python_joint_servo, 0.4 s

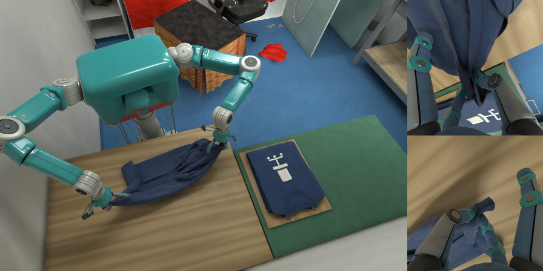R joints 112 60 -124 100 -72 51 48, 505 -288 138, 13 -1 -99, -99 -2 -13, 0, tips 0 -4 124, 75 0 122, 0 10 123, -85 0 117. L joints 71 68 -66 112 -97 83 -119, 459 277 138, 13 -1 -99, -99 -3 -13, 0, tips 0 2 123, 75 0 122, 0 -11 123, -75 0 122. Torso joints 415. Base. Camera 890 -30 1132, -45 22 -86, 43 90 0
right.servo_j([1.961, 1.054, -2.167, 1.750, -1.263, 0.887, 0.835])
right.gripper.move(0.000)
right.move_thumb(0.000, -0.004, 0.124)
right.move_index(0.075, 0.000, 0.122)
right.move_middle(0.000, 0.010, 0.123)
right.move_ring(-0.085, 0.000, 0.117)
left.servo_j([1.237, 1.184, -1.156, 1.961, -1.695, 1.440, -2.073])
left.gripper.move(0.000)
left.move_thumb(0.000, 0.002, 0.123)
left.move_index(0.075, 0.000, 0.122)
left.move_middle(0.000, -0.011, 0.123)
left.move_ring(-0.075, 0.000, 0.122)
torso.move(0.415)
base.move(0.000, 0.000, 0.000)

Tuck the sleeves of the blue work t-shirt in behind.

right.servo_j([2.006, 1.101, -2.176, 1.806, -1.292, 0.893, 0.859])
right.move_thumb(0.000, 0.028, 0.094)
right.move_middle(0.000, -0.031, 0.080)
right.move_ring(-0.085, 0.000, 0.118)
left.servo_j([1.258, 1.203, -1.137, 1.966, -1.691, 1.450, -2.079])
left.move_thumb(0.000, -0.029, 0.094)
left.move_middle(0.000, 0.029, 0.081)
base.move(0.000, 0.000, 0.001)
